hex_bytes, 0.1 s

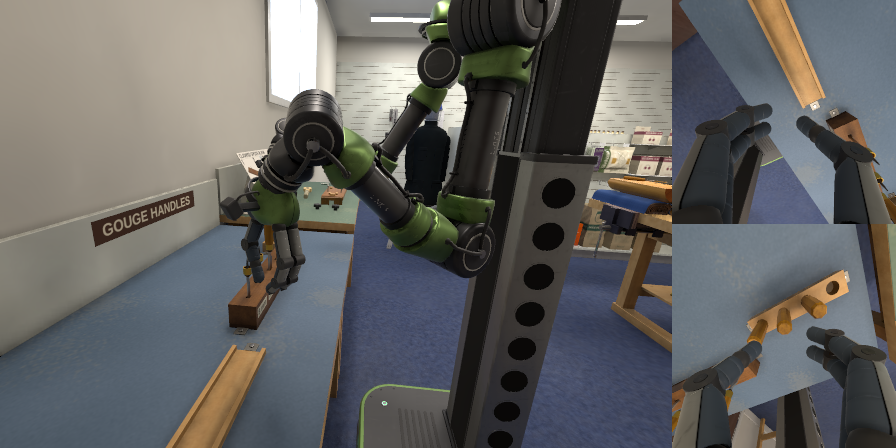R -206 230 1102, 1 100 0, 48 -1 88, 49, tips 0 -33 145, 12 33 147, -12 32 146. L -95 217 445, -6 100 -7, -77 0 64, 27, tips 0 23 146, 12 -21 147, -12 -21 147. Base. Camera 1185, 1 28 96, 100 -4 0

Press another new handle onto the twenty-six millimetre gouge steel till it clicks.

83086D8598008008009CE800800800800800800800800800800800800800800800C8F800800800800800800800800800800800800
